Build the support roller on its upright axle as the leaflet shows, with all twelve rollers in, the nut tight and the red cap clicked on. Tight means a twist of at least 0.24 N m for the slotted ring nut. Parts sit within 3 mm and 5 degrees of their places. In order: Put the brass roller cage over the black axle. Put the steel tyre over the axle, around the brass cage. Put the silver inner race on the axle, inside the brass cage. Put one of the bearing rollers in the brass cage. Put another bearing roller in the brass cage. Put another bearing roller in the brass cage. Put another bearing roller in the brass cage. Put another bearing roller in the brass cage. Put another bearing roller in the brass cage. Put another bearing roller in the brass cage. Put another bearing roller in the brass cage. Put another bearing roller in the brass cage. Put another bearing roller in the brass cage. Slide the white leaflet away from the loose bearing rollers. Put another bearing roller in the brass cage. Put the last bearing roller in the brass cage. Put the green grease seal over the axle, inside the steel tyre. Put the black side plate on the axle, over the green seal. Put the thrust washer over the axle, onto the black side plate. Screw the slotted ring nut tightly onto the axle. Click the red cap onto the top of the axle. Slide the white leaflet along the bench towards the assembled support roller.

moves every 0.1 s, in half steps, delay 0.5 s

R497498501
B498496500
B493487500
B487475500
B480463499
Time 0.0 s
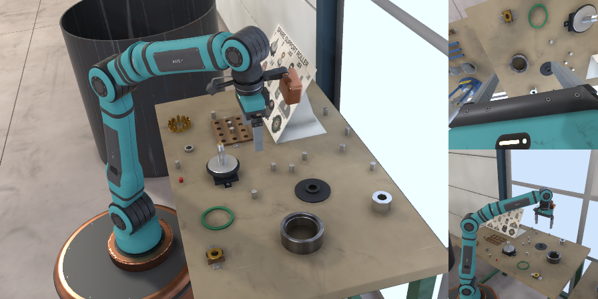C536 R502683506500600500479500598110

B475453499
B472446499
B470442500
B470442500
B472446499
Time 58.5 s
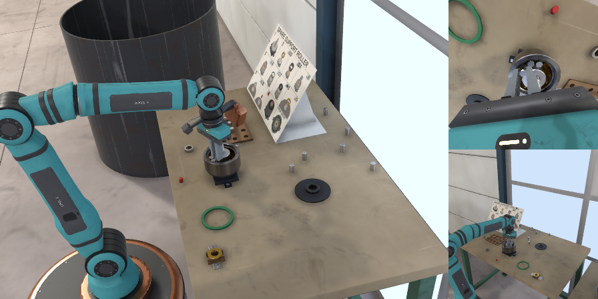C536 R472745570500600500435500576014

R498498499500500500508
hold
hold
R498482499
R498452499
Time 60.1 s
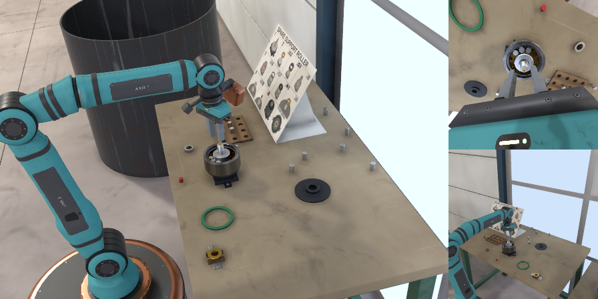C536 R474730579500600500429500571030

R520566634502476501500
R520574627502478501500
R518580620503478499500
R514582602503480499500
R510578575503482499500
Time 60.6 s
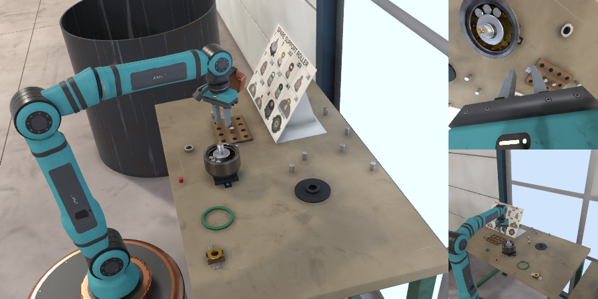C536 R478736606500600499419500559030

R505560546
R503536522502492501500
hold
hold
R498500499500500500500
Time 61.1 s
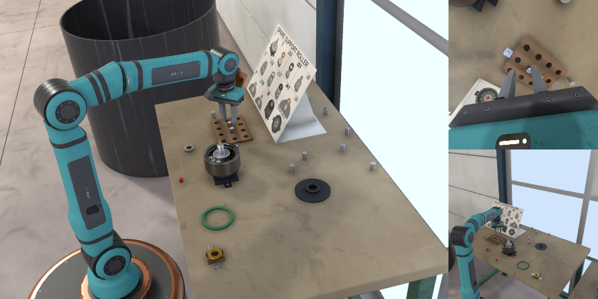C536 R482750630500600499411500546030

hold
hold
hold
R499508497
R499518497
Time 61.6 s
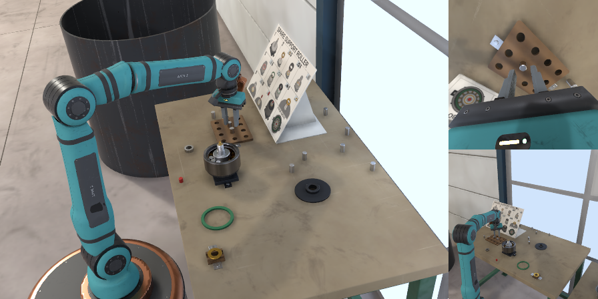C536 R483758636500600500409500541030

R501526498
R499526497
R499518497
R499510497
hold
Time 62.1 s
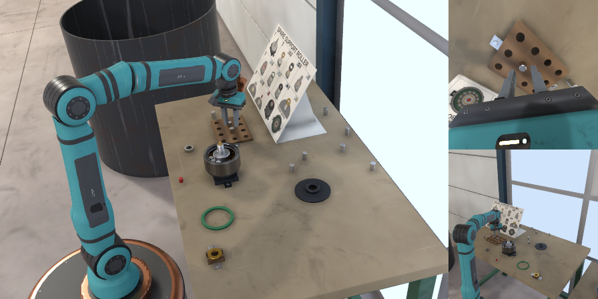C536 R483759636500600500409500541030

hold
hold
R499496497500500500470
hold
hold
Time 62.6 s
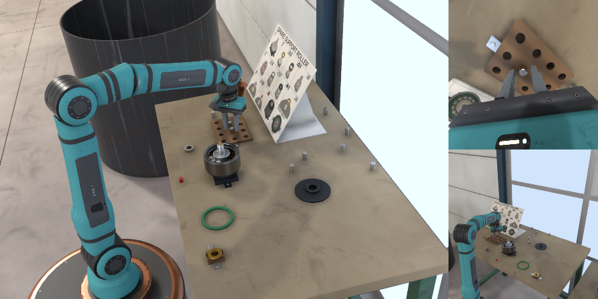C536 R483763636500600500409500541030

hold
R499484497
R499458497
R495428484501498498500
R491406463
R486400436500496500500
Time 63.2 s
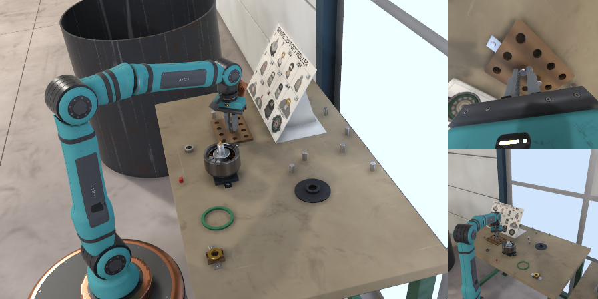C536 R483763636500600500409500541014

R481406411500496500500
R476420395500496500500
R473436381500496500500
R471448374500496500500
R470458370497494501500
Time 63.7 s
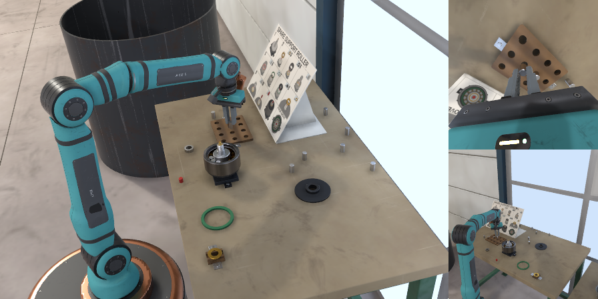C536 R483753633500600500409500540014

R473470368
R473482368498496499500
R475498382498496499500
R479510406
R485518438
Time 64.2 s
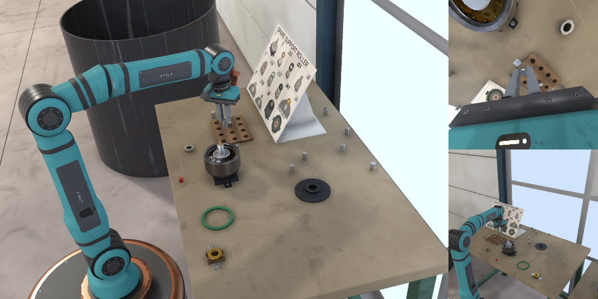C536 R478739613500600501407500538014

hold
R496508486
hold
hold
hold
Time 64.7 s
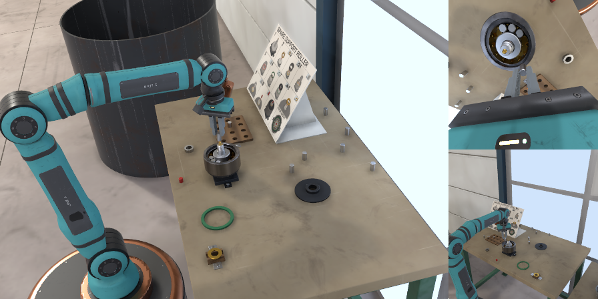C536 R474737590500600500406500535014

R498508499
R498520499
R498530499
R498532499
R498528499
R498520499
R498512499
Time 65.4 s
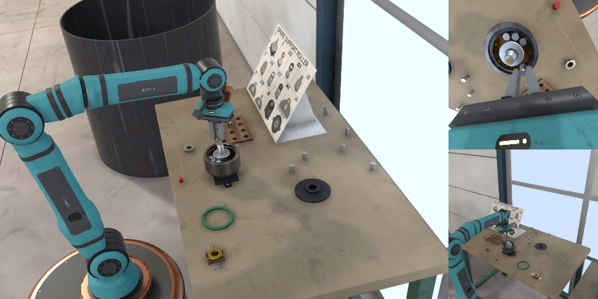C536 R473739587500600500406500535014

hold
hold
hold
hold
R498498499500500500510
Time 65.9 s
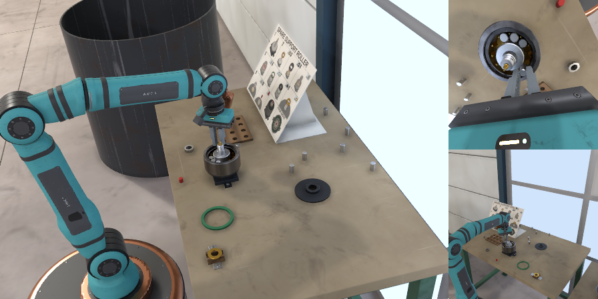C536 R473745587500600500406500535014

R498498499500500500508
hold
hold
R499490504500498500500
R500478513502496501500
R504472539502490501500
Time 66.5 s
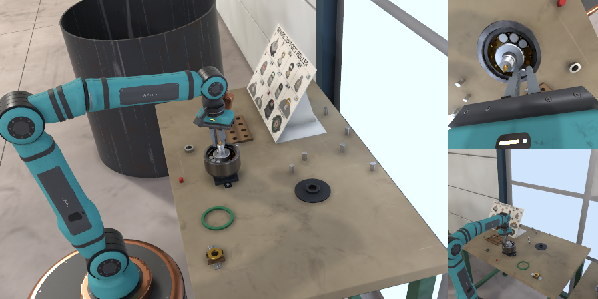C536 R473746587500600500406500535018

R509476575500484500500
R512490608500478500508
R515504630500474500500
R516514639500472500500
R516524640500472500500
R516530640502472501500
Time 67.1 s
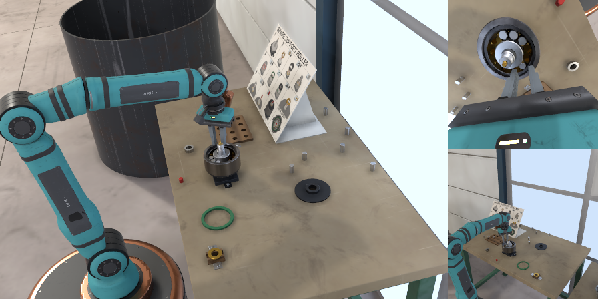C536 R474744589500600500406500533022

R516534640502472501500
R516540639503472499500
R516546634503472499500
R513550616502474501500
R510550590502478501500
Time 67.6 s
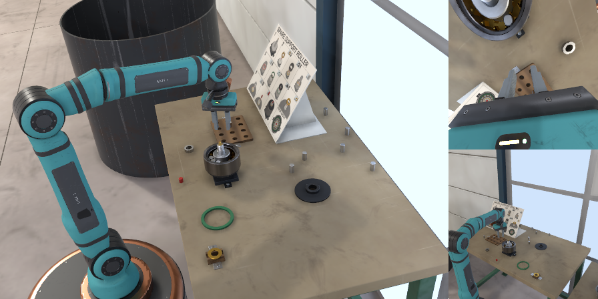C536 R477744612500600499401500517030

R505540559502484501500
R502524532
hold
R499502502
hold
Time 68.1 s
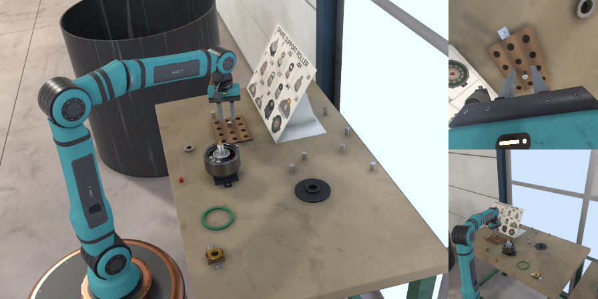C536 R480753639500600499400500499030

hold
hold
hold
hold
hold
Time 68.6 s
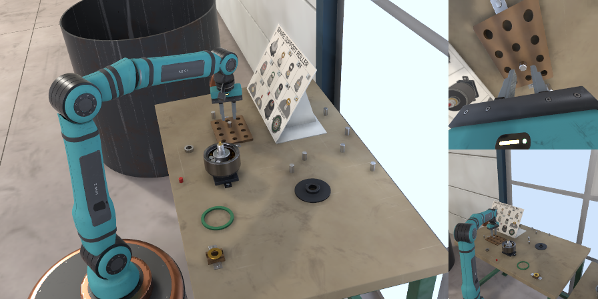C536 R481758647500600500400500492030

R499496496
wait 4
R498508499
R498518499
R498526499
R499526497
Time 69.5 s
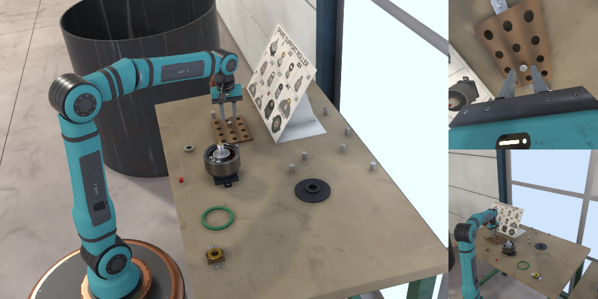C536 R481758646500600500400500492030

R497518497
R499510497
hold
hold
R499498497500500500470
hold
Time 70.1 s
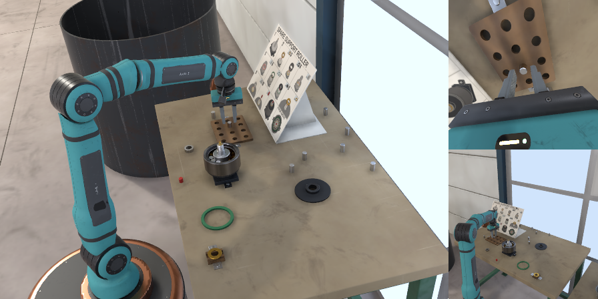C536 R481762646500600500400500492030

hold
hold
R499492497
R499472497
R497448490
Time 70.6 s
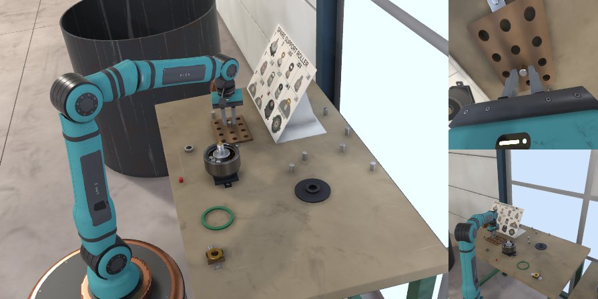C536 R481763646500600500400500492015

R491426470501498498500
R486414440500494500500
R481414411500492500500
R478420391500492500500
R475430380500492500500
R475440373
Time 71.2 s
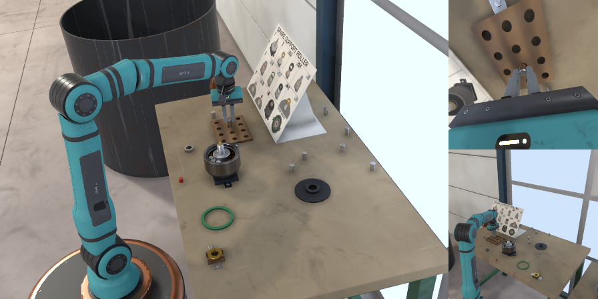C536 R481759646500600500400500492014

R473448368498494499500
R473454366498492499500
R472460364498492499500
R472468364498492499500
R472480364497492501500
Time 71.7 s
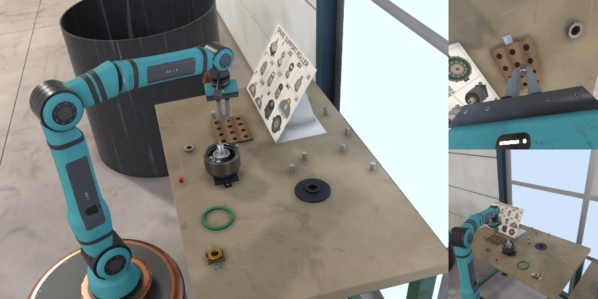C536 R477744628500600501401500487014

R472492370497492501500
R477510393
R484524423498496499500
R490524454
hold
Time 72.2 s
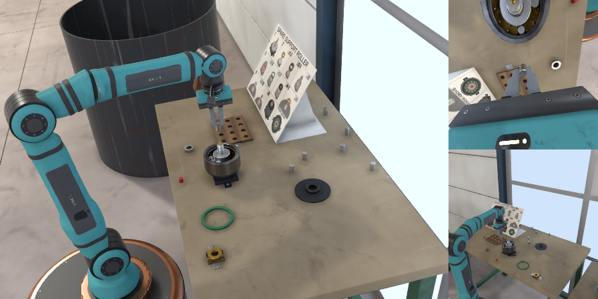C536 R473736603500600501402501482014

hold
hold
hold
hold
hold
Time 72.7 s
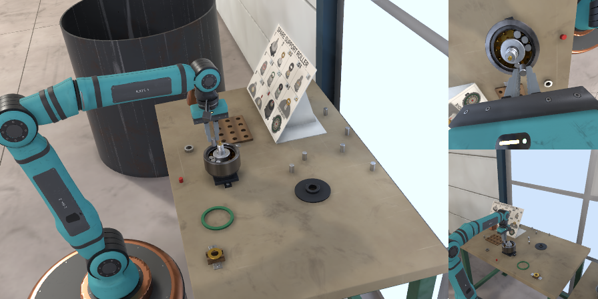C536 R469738585500600500402500478014

hold
R497498501
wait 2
R498508499
R498520499
R498530499
R498534499
R498528499
R498522499
hold
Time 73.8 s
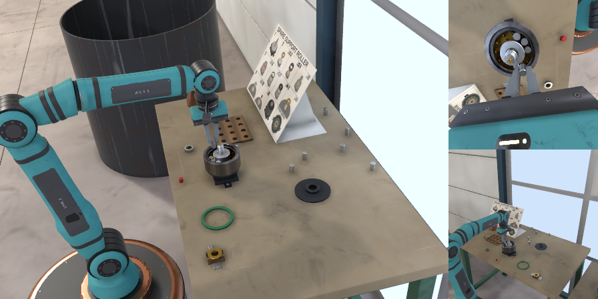C536 R469739585500600500402500478014

hold
hold
hold
R498498499500500500510
R498498499500500500508
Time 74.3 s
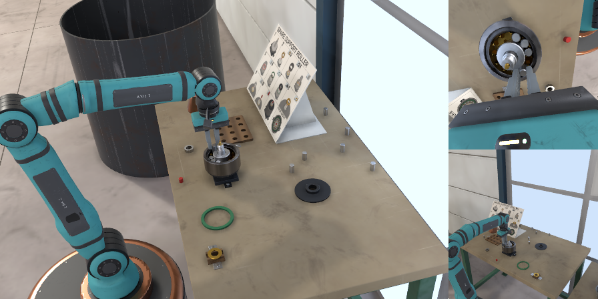C536 R469745585500600500402500478014

R497496501
R499480510
R498464525500498500500
R495456558
R494462593500496500508
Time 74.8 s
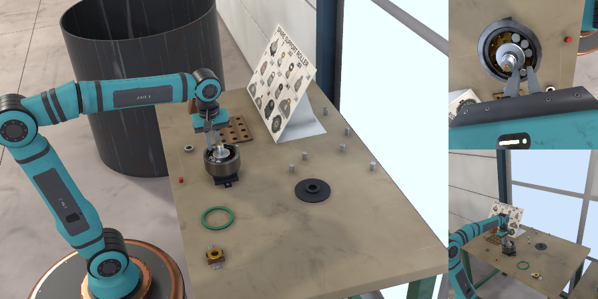C536 R469746585500600500402500478025

R492476622
R492490637500496500500
R492500643502496501500
R490508647502496501500
R490514647502496501500
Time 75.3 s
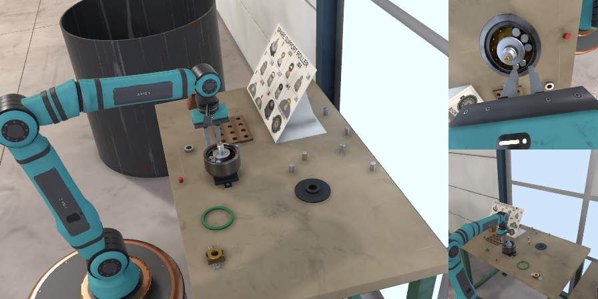C536 R469742588500600500403500478022

R490520647502496501500
R491526645502496501500
R491530645502496501500
R492534643502496501500
R491540640502496501500
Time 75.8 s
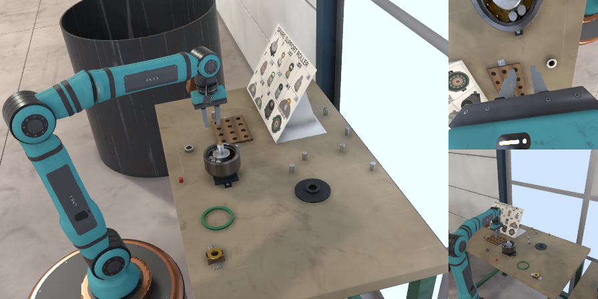C536 R468740613500600499403500475030

R492546637503494499500
R493554626
R493556601
R495554570502498501500
R495538539
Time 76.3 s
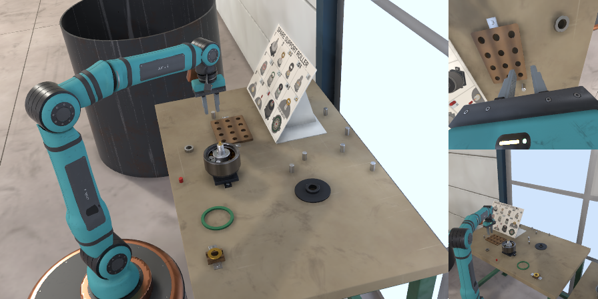C536 R467745642500600499404500473030

hold
hold
hold
hold
R498510499
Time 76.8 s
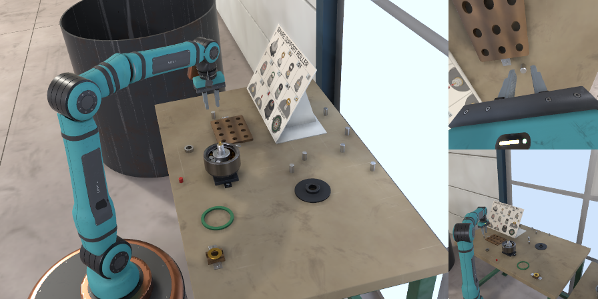C536 R465755665500600499405500470030

R498520499
R498526499
R498526499
hold
R497510497
